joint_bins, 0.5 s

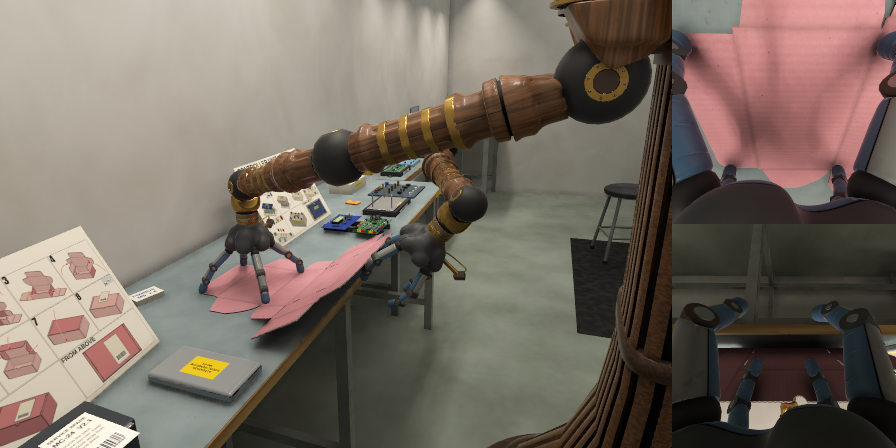R joints 20 67 -121 130 14 -102 68, 496 40 856, 67 4 -74, 48 74 47, 125, tips 0 -79 183, 65 0 184, 0 65 184, -65 -1 184. L joints 7 73 -93 35 82 -75 79, 875 85 800, 0 0 -100, -66 -75 0, 195, tips 0 136 159, 138 0 162, 0 -138 162, -139 0 161. Torso joints 353. Base. Camera 98 1080 1362, 44 -85 -31, -89 -45 -4

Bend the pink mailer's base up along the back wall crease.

139 142 155 124 163 145 107 201 128 137 128 119 128 128 128 118 128 134 128 125 128 128 128 129 128 128 128 255 128 128 129 128 128 128 128 128 128 128 128 128 128 128 128 128
